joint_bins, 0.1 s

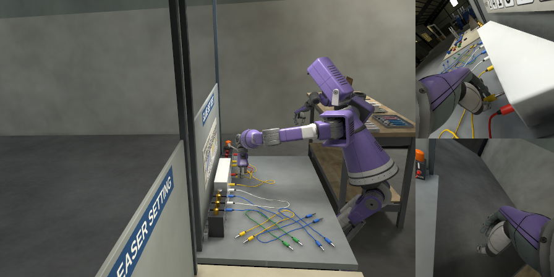R joints 143 86 -113 125 66 -70 53, 458 -350 225, 0 0 -100, 98 -18 0, 26, tips 15 26 124, 24 67 125, 6 67 125, -10 40 66. L joints 107 35 -103 64 76 -104 159, 540 338 59, 5 3 -100, 61 -79 1, 8, tips 15 -35 124, 24 -59 125, 6 -58 125, -11 -43 56. Torso joints 442. Base. Camera -409 1827 899, 59 -74 -32, -79 -61 -5

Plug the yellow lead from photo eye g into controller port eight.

128 128 128 128 128 128 128 69 128 128 128 128 128 128 128 128 128 128 128 128 128 127 128 124 128 128 126 0 128 129 128 127 129 127 128 128 128 128 128 128 128 128 128 128
